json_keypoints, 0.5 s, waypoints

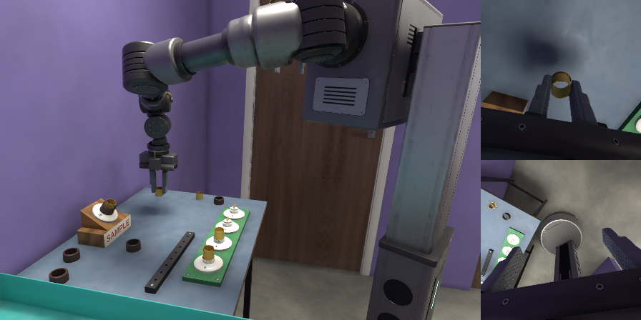R 454 -240 484, 0 0 -100, -26 -97 0, 110. L 581 269 88, 1 1 -100, -80 -60 -1, 25. Camera -242 795 453, 65 -72 -26, -74 -68 4
{"right": {"points": [453.6, -240.0, 604.4, 470.5, -177.0, 484.5, 436.6, -302.5, 484.3]}, "left": {"points": [580.1, 268.2, 207.7, 562.8, 255.4, 87.5, 599.0, 282.5, 87.9]}}

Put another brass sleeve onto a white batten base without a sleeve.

{"right": {"points": [453.2, -239.2, 604.7, 470.2, -176.3, 484.8, 436.4, -301.9, 484.6]}, "left": {"points": [378.3, 206.6, 207.2, 369.5, 201.0, 87.2, 386.5, 211.7, 87.2]}}
